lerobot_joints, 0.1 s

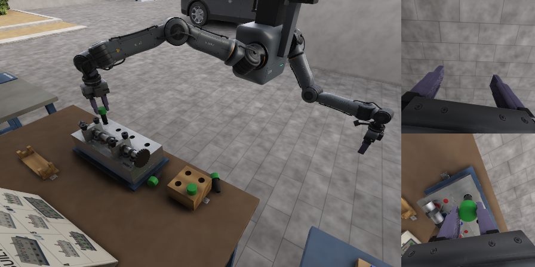R joints 47 134 -135 48 -26 69 43, -323 -794 1032, 0 0 -100, 12 99 0, 34. L joints 34 -3 -5 64 1 -98 6, 614 183 746, 0 0 -100, 0 100 0, 94. Torso joints 357. Base. Camera 539 -1103 1526, -53 59 -61, 74 67 1
{"right_j1.pos": 47.0, "right_j2.pos": 133.9, "right_j3.pos": -135.4, "right_j4.pos": 48.1, "right_j5.pos": -25.7, "right_j6.pos": 68.5, "right_j7.pos": 42.7, "right_grip.pos": 36, "left_j1.pos": 33.9, "left_j2.pos": -3.5, "left_j3.pos": -5.4, "left_j4.pos": 63.8, "left_j5.pos": 0.8, "left_j6.pos": -97.8, "left_j7.pos": 5.6, "left_grip.pos": 100, "t1.pos": 357.2, "forward.pos": 0.0, "left.pos": 0.0, "turn_left.pos": 0.0}

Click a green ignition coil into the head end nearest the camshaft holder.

{"right_j1.pos": 47.6, "right_j2.pos": 133.7, "right_j3.pos": -135.4, "right_j4.pos": 48.6, "right_j5.pos": -25.9, "right_j6.pos": 67.5, "right_j7.pos": 42.7, "right_grip.pos": 0, "left_j1.pos": 33.9, "left_j2.pos": -3.5, "left_j3.pos": -5.4, "left_j4.pos": 63.8, "left_j5.pos": 0.9, "left_j6.pos": -97.8, "left_j7.pos": 5.6, "left_grip.pos": 100, "t1.pos": 357.2, "forward.pos": 0.0, "left.pos": 0.0, "turn_left.pos": 0.0}
